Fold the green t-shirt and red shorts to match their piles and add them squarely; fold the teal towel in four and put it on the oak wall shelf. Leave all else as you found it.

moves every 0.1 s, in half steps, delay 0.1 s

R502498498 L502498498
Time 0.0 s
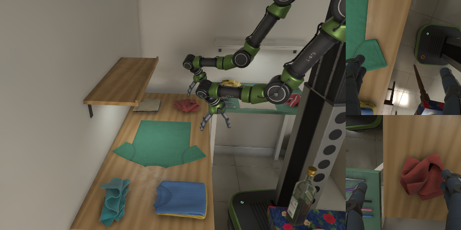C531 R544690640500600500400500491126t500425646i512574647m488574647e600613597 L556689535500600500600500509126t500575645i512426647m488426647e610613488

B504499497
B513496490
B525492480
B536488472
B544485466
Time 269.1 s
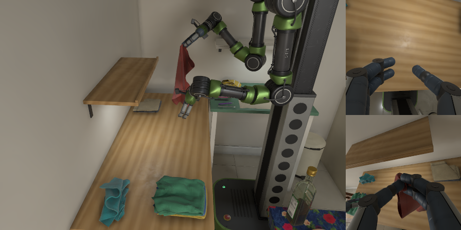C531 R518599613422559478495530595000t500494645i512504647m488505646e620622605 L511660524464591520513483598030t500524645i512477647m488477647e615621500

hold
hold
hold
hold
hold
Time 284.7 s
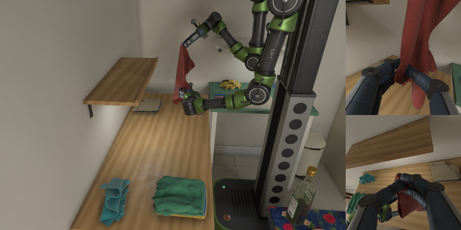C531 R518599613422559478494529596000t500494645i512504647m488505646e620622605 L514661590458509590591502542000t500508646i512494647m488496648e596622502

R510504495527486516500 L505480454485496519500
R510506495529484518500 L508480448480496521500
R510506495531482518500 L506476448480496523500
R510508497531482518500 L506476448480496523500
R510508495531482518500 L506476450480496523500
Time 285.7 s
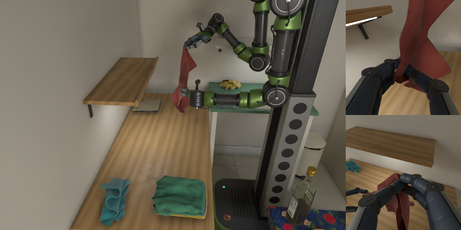C531 R521603612414547481470484594000t500494645i512504647m488505646e626621602 L515653570449518584582539542000t500508646i512495647m488496648e613621497

R509514493531482518500 L507472454480496521500
R509514491531482518500 L507472454480496521500
R509514491531482518500 L505472454480494521500
R511514491531484518500 L505470454480494523500
R511514491531484518500 L507470456480494523500
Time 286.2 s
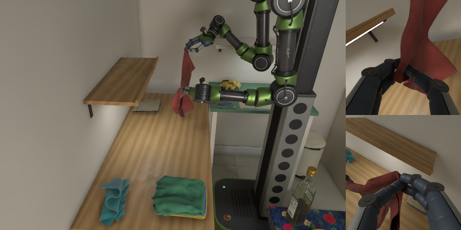C531 R522606610411539479462458582000t500494645i512503647m488505646e630620599 L516647560442522579573558537000t500508646i512495647m488496648e621620497

R511516489531484518500 L507468456480496523500
R509516489531482518500 L509470457478496523500
R509516489531482518500 L507468458478496523500
R507516488531482518500 L507470458480494523500
R509518487531482518500 L507468460480494523500
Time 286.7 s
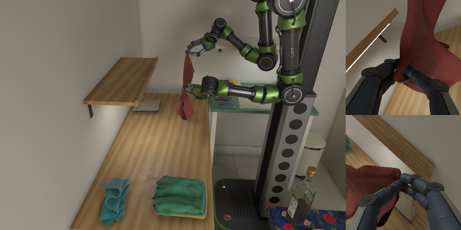C531 R524609607409532476460436566000t500494645i512503647m488505646e636618597 L517640551437523574561574529000t500508646i512495647m488496648e628619497

R509518487531482518500 L507468460480494523500
R509518487531484520500m500482491 L507466460480496523500
R507518486531484520500 L507466460480496523500
R507520484531484518500 L507466462480496523500
R507520482531482518500 L507466462480494523500
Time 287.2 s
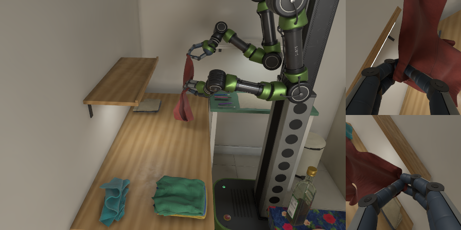C531 R525613605408526471463420547000t500494645i512503647m488505646e643616596 L518634543431523569549585521000t500508646i512495647m488496648e634617499

R507520482531482518500 L507466464480494523500
R507520482531482518500 L509466465480494523500
R507520482531484518500 L508466467480494521500
R507520482531484518500 L508466467480494521500
R507522480531484518500 L506466468480496523500
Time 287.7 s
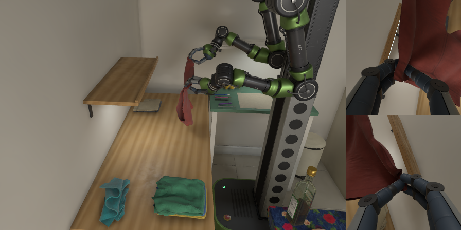C531 R526617601409521465469408524000t500494645i512503646m488505646e649614596 L519627536425521563534594510000t500508646i512495647m488496648e640614500

R505520480529484518500 L506466468480496523500
R505518482525486516500 L506470474483496519500
R503512486519488511500 L505476480487496513500
R503508492
L500494494496498504500
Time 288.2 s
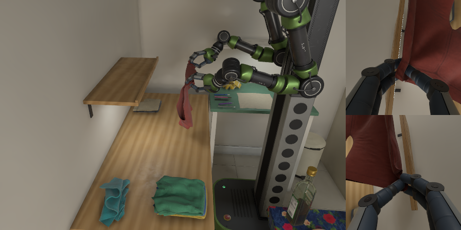C531 R527621597411518459479402503000t500494645i512503646m488505646e654612598 L520621530421518558521598498000t500508646i512495647m488496648e645612501

L500498498
L500498500500500502500
hold
hold
hold
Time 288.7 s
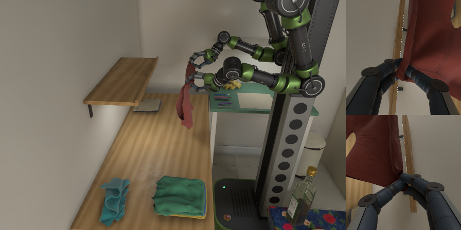C531 R527621597411519459479402502000t500494645i512503646m488505646e654612598 L520621530421517558520598498000t500508646i512495647m488496648e645612501

hold
hold
hold
hold
hold
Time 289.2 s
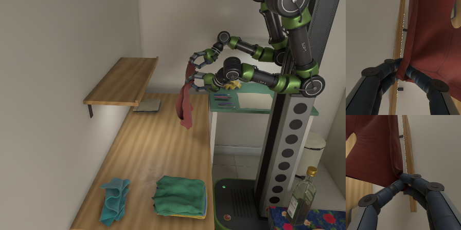C531 R527621597411519459479402502000t500494645i512503646m488505646e654612598 L520621530421517558520598498000t500508646i512495647m488496648e645612501

hold
hold
hold
hold
hold
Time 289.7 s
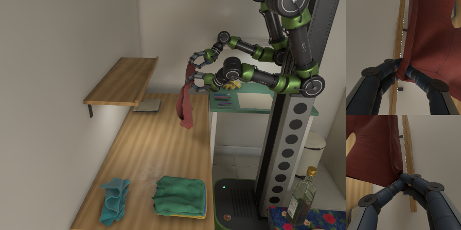C531 R527621597411519459479402502000t500494645i512503646m488505646e654612598 L520621530421517558520598498000t500508646i512495647m488496648e645612501

hold
hold
hold
hold
hold
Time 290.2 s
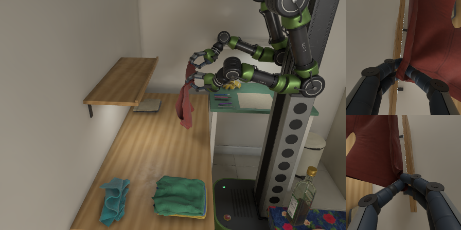C531 R527621597411519459479402502000t500494645i512503646m488505646e654612598 L520621530421517558520598498000t500508646i512495647m488496648e645612501

hold
hold
hold
hold
hold
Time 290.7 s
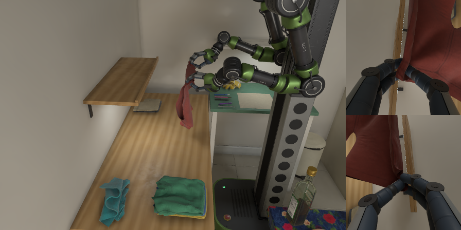C531 R527621597411519459479402502000t500494645i512503646m488505646e654612598 L520621530421517558520598498000t500508646i512495647m488496648e645612501

hold
hold
hold
hold
hold
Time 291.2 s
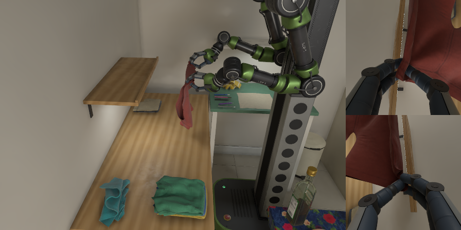C531 R527621597411519459479402502000t500494645i512503646m488505646e654612598 L520621530421517558520598498000t500508646i512495647m488496648e645612501

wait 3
R508500499502500502500 L508500499
R516500499 L516500497
R526500498502500504500 L528500496500500502500
R534500498500500506500 L534500496
R540500497500500506500 L540502495500500504500
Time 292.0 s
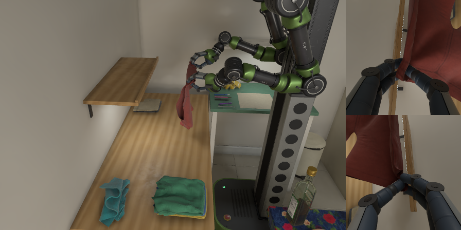C531 R529621597411518459480402502000t500494645i512503646m488505646e658609596 L523621530421517558520598498000t500508646i512495647m488496648e649610502

R540500497 L538500495
R532498498502500504500 L534500496
R524500498 L524500498502500502500
L514500499
hold
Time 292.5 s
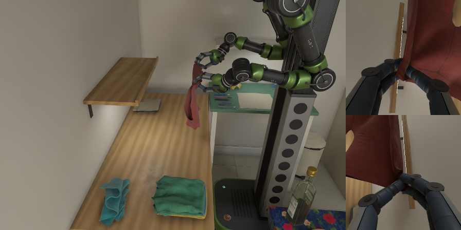C531 R536621596410515459483401501000t500494645i512503646m488505646e665605592 L530621529420515558518598498000t500508646i512495647m488496648e656605504

hold
hold
hold
hold
R500500502 L498500500
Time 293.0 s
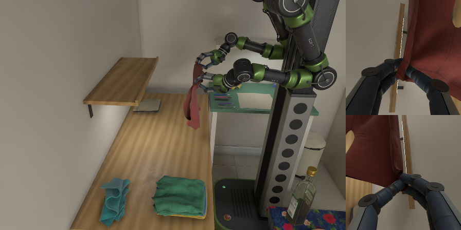C531 R537621596410515459483401501000t500494645i512503646m488505646e665604592 L530621529420515558518598499000t500508646i512495647m488496648e657605505

hold
hold
hold
hold
R500502500 L500502500
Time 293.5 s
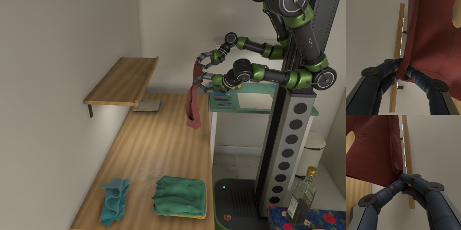C531 R537621596410515459483401501000t500494645i512503646m488505646e665604592 L530621529420515558518598499000t500508646i512495647m488496648e656605505

R500514500e500514500 L500514500e500514500
R500530500e500530500 L500530500e500532500
R500550500e500546498 L500550500e500548502
R500560500e500554498 L500560500e500554502
R498562500e500556498 L500562500e500556502
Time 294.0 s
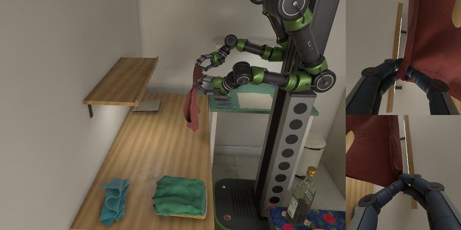C531 R537626596410515459483401501000t500494645i512503646m488505646e665610592 L530627529420515558518598499000t500508646i512495647m488496648e656611505

R498554500e500556500 L500552500e500556502
R500536500e500546500 L500536500e498546500
hold
hold
hold
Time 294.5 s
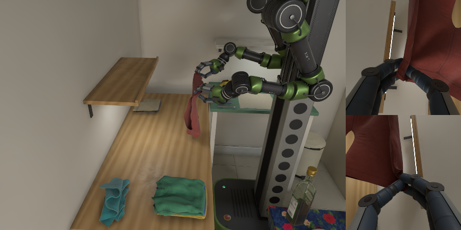C531 R537635596410515459483401501000t500494645i512503646m488505646e665619592 L530635529420515558518598499000t500508646i512495647m488496648e656619505

hold
hold
hold
hold
hold
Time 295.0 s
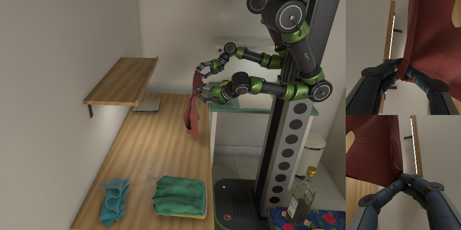C531 R537635596410515459483401501000t500494645i512503646m488505646e665619592 L530635529420515558518598499000t500508646i512495647m488496648e656619505

hold
hold
hold
hold
hold
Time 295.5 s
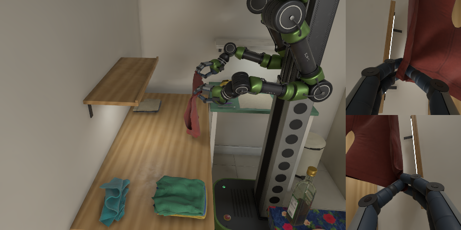C531 R537635596410515459483401501000t500494645i512503646m488505646e665619592 L530635529420515558518598499000t500508646i512495647m488496648e656619505

hold
hold
hold
hold
hold
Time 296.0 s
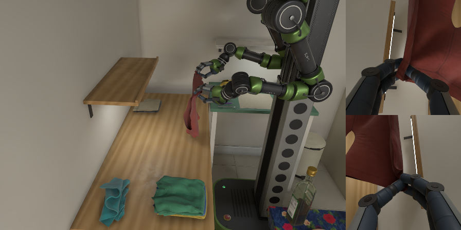C531 R537635596410515459483401501000t500494645i512503646m488505646e665619592 L530635529420515558518598499000t500508646i512495647m488496648e656619505

hold
R498512502 L498512500
R496526502 L498524500
R494542502 L494540500
R490550501498500500500 L492548499498500500500
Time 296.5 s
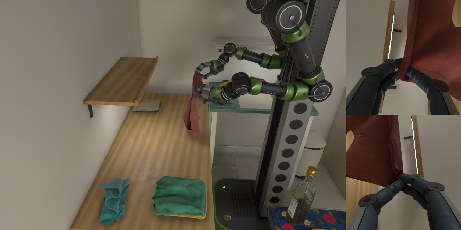C531 R536637596410515459483401501000t500494645i512503646m488505646e664619592 L530638529420515558518598499000t500508646i512495647m488496648e656619504

R482552501498500498500 L484550501
R474548502498500496500 L478548502498500498500
R464542503500500494500 L468542504498500496500
R456540505500500494500 L462540503498500494500
R447538506500500494500 L456538505498500494500
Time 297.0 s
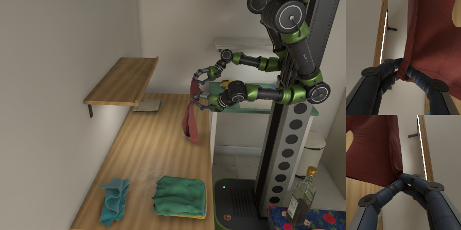C531 R532647597410516459481402502000t500494645i512503646m488505646e659623595 L526647529420517558519598498000t500508646i512495647m488496648e651623502

R443538506500500494500 L454538505501500492500
R443536506501500492500 L454536505
R446536504 L454536503500500494500
R450536504498502494500 L458536503498500494500
R452538505498500494500 L460538503498500494500
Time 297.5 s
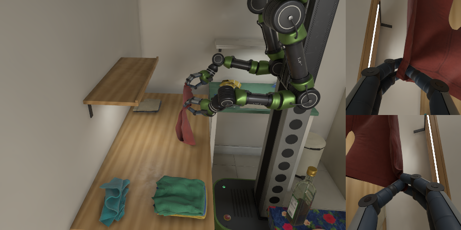C531 R520655598411520458477403502000t500494645i512503646m488505646e648629601 L516655530421520558523597498000t500508646i512495647m488496648e641628501

R454538505499500492500 L462538503499500492500
R454538505501500492500 L462538503
R456538505501500492500 L462538503498500494500
R456540505500500494500 L462540503498500494500
R456540505500500494500 L464540503499500492500
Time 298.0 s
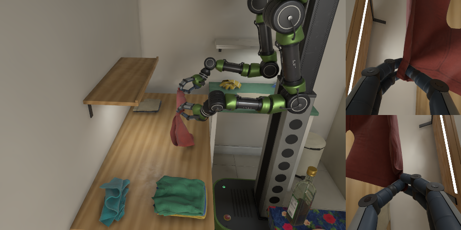C531 R510663599412524458472404503000t500494645i512503646m488505646e637633604 L508663531422524558527596497000t500508646i512495647m488496648e631632500

R456540505500500494500 L464538503
R454538505500500494500 L464538503498500494500
R454538505498500494500 L464538503498500494500
R454538505499502492500 L462538503499500492500
R456538505499502492500 L464538503501500492500
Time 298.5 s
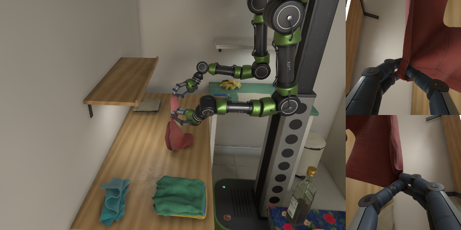C531 R500672600414528458468405503000t500494645i512503646m488505646e626635607 L500672532424528558532595496000t500508646i512495647m488496648e622634499

R456538503501500492500 L464538503501500492500
R456538503501500492500 L464538501499500492500
R456536503501500492500 L464538501499500492500
R456536505501500490500 L464538503499500492500
R456536505499500490500 L464536503499500492500
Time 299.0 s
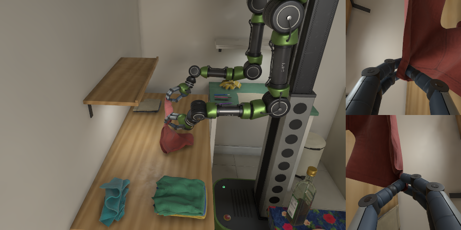C531 R490681601415533458462408504000t500494645i512503647m488505646e615636609 L491681533426533558538592496000t500508646i512495647m488496648e611636499

R454538505499500490500 L462536503499500490500
R454538505499500492500 L462536503499500490500
R454536505501500492500 L462536503499500490500
R454536505501500492500 L462536503499500492500
R454536505501500490500 L462536503499500492500
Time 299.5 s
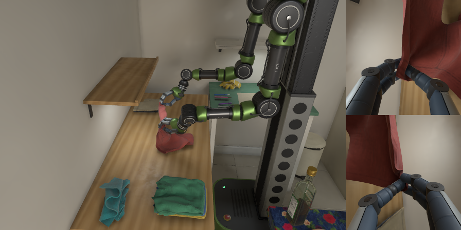C531 R480689602418538458456410505000t500494645i512503647m488505646e602636611 L482689534428538558544590495000t500508646i512495647m488496648e600636500

R454536505 L462536503499500492500
R454536505501500492500 L462536503499500492500
R454534505500500494500 L462536503
R454534503498502494500 L462534503500500494500
R454534503498502494500 L460534503500500494500
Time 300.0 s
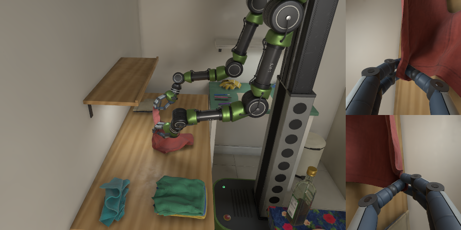C531 R471696602420542458452412505000t500494645i512503647m488505646e588633614 L475696535430542558548588495000t500508646i512495647m488496648e588635500

R454534503500500494500 L460534505498500494500
R452534505500500494500 L460534505498500494500
R452534505500500494500 L460532503
R460528505 L466528504498500496500
R470520504500500496500 L474520502
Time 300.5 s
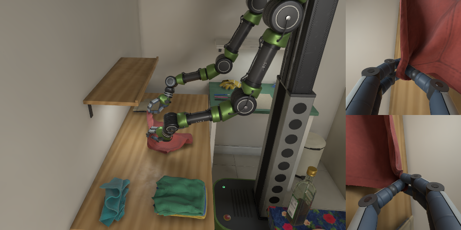C531 R460704603421544458449414506000t500494645i512503647m488505646e571626616 L466704536432545558551586494000t500508646i512495647m488496648e575632501

hold
L496502500500498498500
R502498500
hold
hold
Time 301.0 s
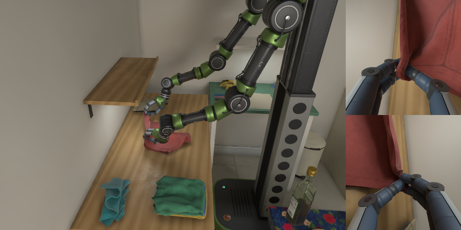C531 R457706604422545458448415506000t500494645i512503647m488505646e567624617 L463706536432546557553585495000t500508646i512495647m488496648e572631501

hold
hold
hold
R502496500e500506500 Le498506500
Re506518498 Le502514500
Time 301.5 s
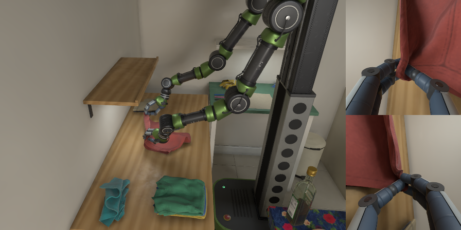C531 R457706604422546458448415505000t500494645i512503647m488505646e567624617 L463706536432546557553585495000t500508646i512495647m488496648e572631501

Re512530499 Le506526498
Re514538497 Le508534499
Re516546497 Le510540499
Re518552497 L502496500e512546499
R502496500e518558497 Le512552499
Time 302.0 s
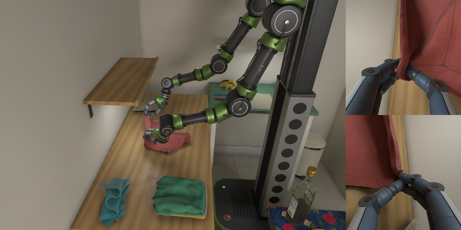C531 R457706604422546458447415505000t500494645i512503647m488505646e571632616 L463706536432546557553585495000t500508646i512495647m488496648e574638501

Re518560497 Le512556499
Re516562497 Le510556499
Re514560497 L502498498e508556499
Re512558499 Le506556498
Re508558499 Le504556498
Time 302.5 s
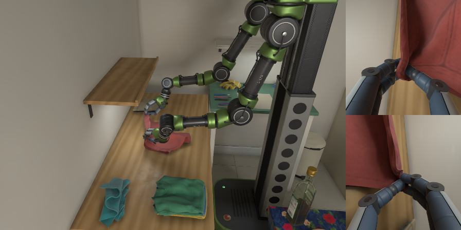C531 R457706604422546458447415505000t500494645i512503647m488505646e575645615 L463706536432546557553585495000t500508646i512495647m488496648e577650501

Re508558499 Le504556500
Re506558498 Le502556500
R502498500e504552500 Le500550500
Re502546500 Le500544500
Re500536500 L502500500e498536500
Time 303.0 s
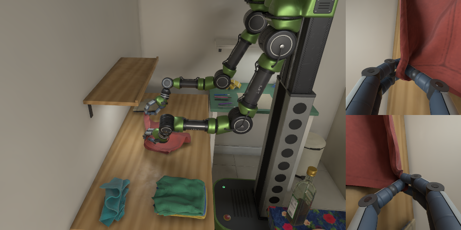C531 R457706604422546458447415505000t500494645i512503647m488505646e577657615 L463706536432546557553585495000t500508646i512495647m488496648e578661501

R502500500e498530500 Le498530500
Re498522500
hold
hold
hold
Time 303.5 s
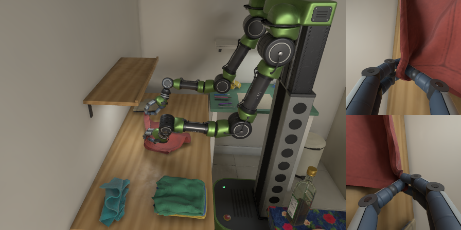C531 R457706604422546458447415505000t500494645i512503647m488505646e577661615 L463706536432546557553585495000t500508646i512495647m488496648e578665501

hold
R498504500500500496500 L500504500
R494508500500500494500 L496508500500500498500
R486512499499500490500 L492512499
R482516501499500488500 L488514499500502496500
R480518501499500486500 L486516501
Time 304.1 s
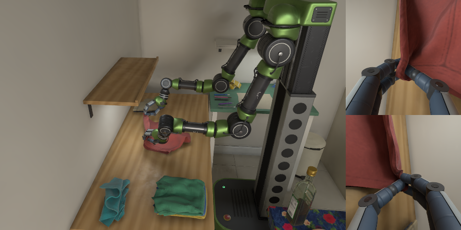C531 R455708604424549457444418506000t500494645i512503647m488505646e573660615 L462708536432547557554584495000t500508646i512495647m488496648e577665501

R480518501499500484500 L484516501498500496500
R482518501499500484500 L484518501498500496500
R482518501499500484500 L484516501498500496500
R482518501499502484500 L482514501500500496500
R480518501501502482500 L484514501500500494500
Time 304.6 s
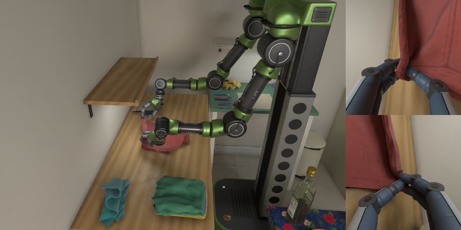C531 R451713604430558457434425507000t500494645i512503647m488505646e564654617 L458712537434549557556582494000t500508646i512495647m488496648e571663501

R480518501503504482500 L482514501500500494500
R480518501505506480500 L482514501498500494500
R482518499505508480500 L482514499498500494500
R482516499505506480500 L482512499498500494500
R486514499505506482500 L486510499
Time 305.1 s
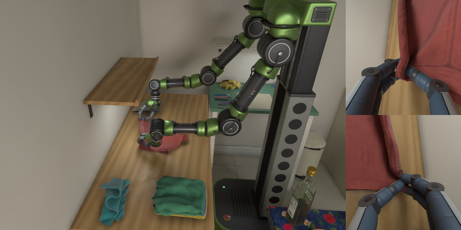C531 R446717604437568461425435508000t500495645i512503647m488504646e553646617 L454715537437552557560580494000t500508646i512495647m488496648e565661501

R490510499505504486500 L490506499500500496500
R496506500 L496504500
L498500500
hold
hold
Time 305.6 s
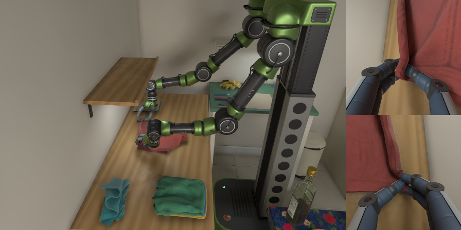C531 R445719604440571464422438508000t500495645i512503647m488504646e547641617 L452716537437553557561579494000t500508646i512495647m488496648e562659502

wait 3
L504498500
hold
hold
L504496498
hold
hold
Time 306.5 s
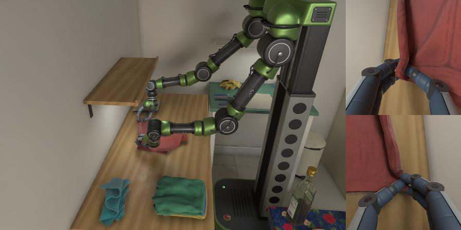C531 R445719604440571464422438508000t500495645i512503647m488504646e547641617 L453716537437553557561579494000t500508646i512495647m488496648e563659502

hold
R502496500t500522487i500481490
R500494500t500513492i500489494m500490494
Rt500497498i500505498m500505498
R500494500t500485501i500516500m500513500
R500494500t500483502i500518501m500517501
R500494500t500484502i500516501m500515502
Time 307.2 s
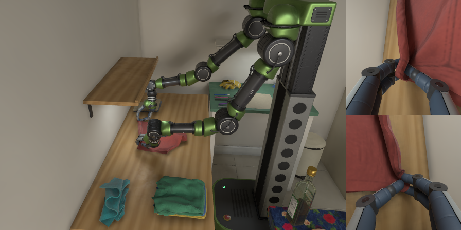C531 R445718604440571464422438508014t500484645i512515646m488514646e547641617 L453716537437553557561579494000t500508646i512495647m488496648e563659502

R500494500t500493501i500507501m500507501
R502494500i500502500
R502496500
R500494500
Rt500498500
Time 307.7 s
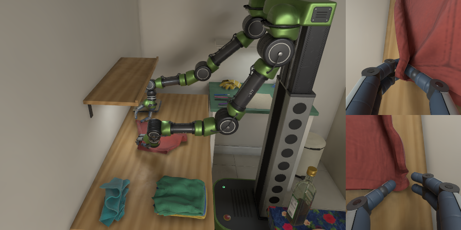C531 R444717604440571464422438508026t500478645i512522647m488521647e546640617 L453716537437553557561579494000t500508646i512495647m488496648e563659502

hold
Rt500499500
hold
hold
Rt500501500
hold
R506496498
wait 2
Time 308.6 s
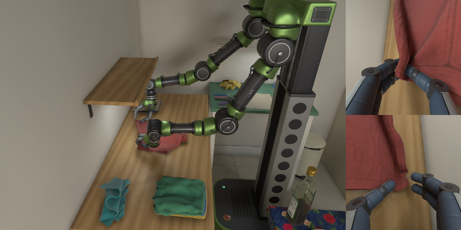C531 R444717604440571464422438508027t500478645i512522647m488521647e546641617 L453716537437553557561579494000t500508646i512495647m488496648e563659502

hold
hold
R507480511t500499500i500501500m500501500
R515462521
R524448530496504498500
R534446531494510496500 L502498500
